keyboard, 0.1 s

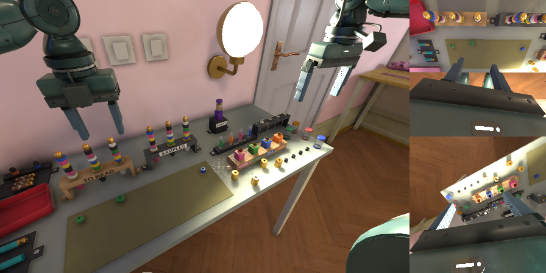R 303 177 436, 0 100 0, -96 0 -30, 110. L -221 208 305, 0 100 1, 95 -1 30, 60. Base. Camera 1208, 0 59 81, 100 0 0

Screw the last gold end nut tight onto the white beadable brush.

L> d2 r2 s3 q1
